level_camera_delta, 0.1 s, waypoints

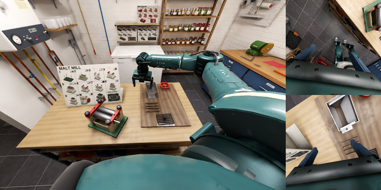R -2 416 544, -1 99 17, 99 3 -16, 107. L -372 202 2, 0 100 0, 85 0 53, 110. Base. Head -32 43. Camera 570, 0 68 73, 100 0 0

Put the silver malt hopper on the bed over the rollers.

R569534587509474494500 L500500500500500500500 B500500500 E501500
